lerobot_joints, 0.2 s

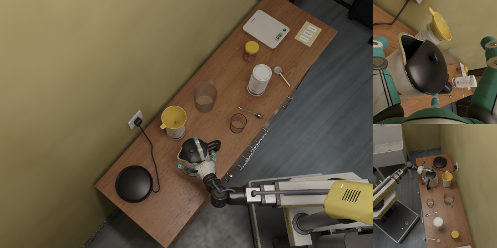R joints -86 36 39 -69 -69 150, 308 587 206, 90 29 -33, 41 -84 36, 142, tips 0 -96 138, 83 48 138, -83 48 137. Torso joints 608. Camera -104 641 1721, 34 -2 -94, -10 -99 -2
{"j1.pos": -85.9, "j2.pos": 36.2, "j3.pos": 39.3, "j4.pos": -69.1, "j5.pos": -69.0, "j6.pos": 150.1, "grip.pos": 100, "thumb_x.pos": 0.0, "thumb_y.pos": -95.6, "thumb_z.pos": 137.8, "index_x.pos": 82.6, "index_y.pos": 47.5, "index_z.pos": 137.8, "middle_x.pos": -83.4, "middle_y.pos": 48.1, "middle_z.pos": 137.4, "t1.pos": 608.4}

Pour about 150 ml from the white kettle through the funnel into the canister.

{"j1.pos": -84.8, "j2.pos": 38.8, "j3.pos": 41.9, "j4.pos": -68.7, "j5.pos": -68.2, "j6.pos": 149.3, "grip.pos": 100, "thumb_x.pos": 0.0, "thumb_y.pos": -92.9, "thumb_z.pos": 139.3, "index_x.pos": 79.6, "index_y.pos": 46.3, "index_z.pos": 140.1, "middle_x.pos": -79.2, "middle_y.pos": 45.9, "middle_z.pos": 140.2, "t1.pos": 608.4}
